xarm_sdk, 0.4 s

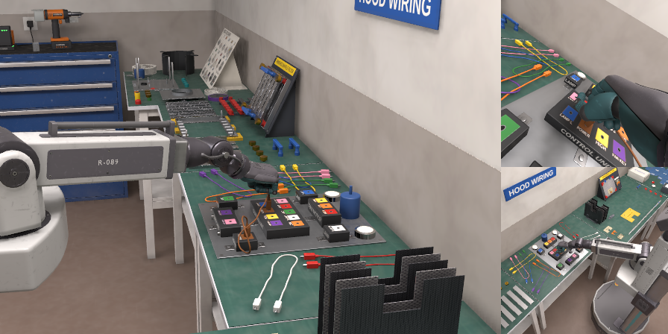R 625 316 59, 18 25 -95, 94 23 24, 0, tips 36 65 102, 19 32 74, 6 29 74, -8 26 68, -19 29 65. Base. Camera 361 -1213 678, 14 94 -33, 99 -15 0
arm.set_servo_cartesian([624.9, 316.3, 58.8, 165.8, -11.0, 106.3])
arm.set_gripper_position(0)
arm.move_thumb(36.3, 65.0, 102.1)
arm.move_index(18.8, 31.7, 74.2)
arm.move_middle(5.6, 29.1, 74.2)
arm.move_ring(-8.0, 25.7, 68.4)
arm.move_little(-19.2, 28.9, 64.7)
base.move(0.0, 0.0, 0.0)

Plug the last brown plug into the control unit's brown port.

arm.set_servo_cartesian([623.4, 316.4, 35.7, 165.8, -11.0, 106.2])
arm.move_thumb(35.0, 65.2, 102.2)
arm.move_index(19.4, 31.6, 73.7)
arm.move_middle(5.8, 28.5, 74.8)
arm.move_ring(-8.3, 25.4, 68.7)
arm.move_little(-18.4, 29.1, 64.5)
